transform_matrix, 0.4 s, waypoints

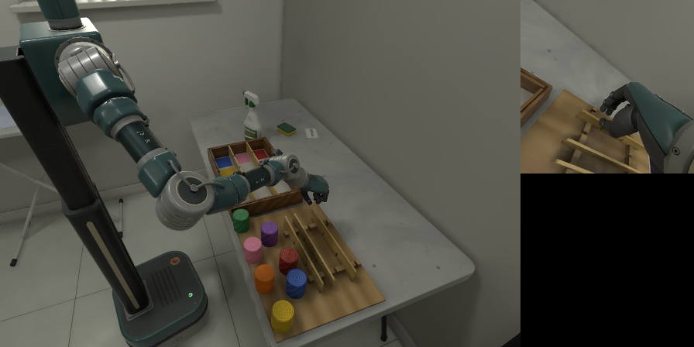R 559 -394 144, 10 -3 -99, 97 -23 10, 10, tips 15 35 124, 24 60 126, 7 60 126, -10 40 66, -21 39 59. Base. Camera 47 -879 815, 41 66 -63, 85 -53 0
matrix: 0.227 0.969 0.098 0.559 0.974 -0.225 -0.026 -0.394 -0.003 0.101 -0.995 0.144; gripper: 0.010; thumb: 0.015 0.035 0.124; index: 0.024 0.060 0.126; middle: 0.007 0.060 0.126; ring: -0.010 0.040 0.066; little: -0.021 0.039 0.059
base: 0.000 0.000 0.000

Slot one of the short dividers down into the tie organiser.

matrix: 0.239 0.966 0.099 0.559 0.971 -0.236 -0.044 -0.481 -0.019 0.106 -0.994 0.129; thumb: 0.014 0.036 0.124; index: 0.024 0.059 0.126; little: -0.022 0.039 0.059
